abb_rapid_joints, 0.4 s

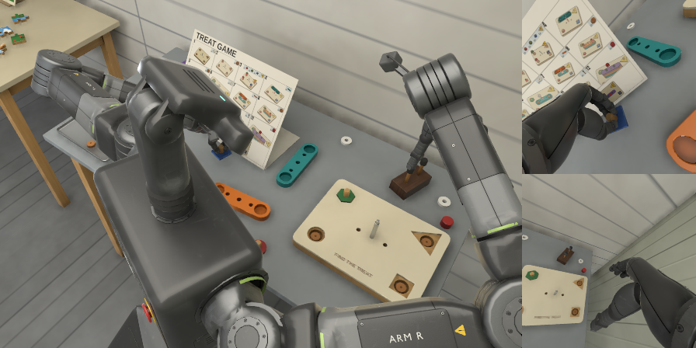R joints 115 34 -73 102 -99 101 -114, 454 -112 459, 0 0 -100, 100 0 0, 96, tips 15 -12 123, 21 106 124, 4 106 125, -13 107 122, -28 104 102. L joints 83 108 -115 132 30 -41 66, 283 438 76, 1 0 -100, -97 -23 -1, 9, tips 15 -34 124, 24 -56 125, 6 -59 125, -10 -43 56, -22 -42 51. Torso joints 327. Base. Camera -97 -394 1010, 35 55 -76, 85 -53 1
T_ROB_R: MoveAbsJ [114.8,34.3,-73.4,102.4,-98.9,100.9,-114.1], vmax, fine, tool0;
T_ROB_R: g_MoveTo 96.0;
T_ROB_R: Set_thumb [14.9,-12.0,123.1];
T_ROB_R: Set_index [21.1,105.6,124.2];
T_ROB_R: Set_middle [3.9,106.3,125.3];
T_ROB_R: Set_ring [-12.5,106.7,121.6];
T_ROB_R: Set_little [-28.1,104.4,102.2];
T_ROB_L: MoveAbsJ [82.6,107.6,-115.4,132.1,29.7,-41.3,66.3], vmax, fine, tool0;
T_ROB_L: g_MoveTo 8.9;
T_ROB_L: Set_thumb [14.9,-34.0,124.2];
T_ROB_L: Set_index [24.4,-56.4,125.3];
T_ROB_L: Set_middle [6.2,-59.2,125.1];
T_ROB_L: Set_ring [-9.9,-43.0,55.6];
T_ROB_L: Set_little [-21.6,-41.5,50.6];
Set_torso [326.6];
Set_base [0.0,0.0,0.0];

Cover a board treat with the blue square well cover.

T_ROB_L: MoveAbsJ [82.5,91.0,-113.7,135.8,27.6,-48.9,70.7], vmax, fine, tool0;
T_ROB_L: g_MoveTo 0.0;
T_ROB_L: Set_thumb [15.8,-42.5,121.7];
T_ROB_L: Set_index [22.6,-52.3,123.6];
T_ROB_L: Set_middle [6.1,-54.8,123.3];
T_ROB_L: Set_ring [-10.0,-43.2,55.4];
T_ROB_L: Set_little [-21.0,-40.7,51.1];
Set_base [-0.2,0.1,0.0];
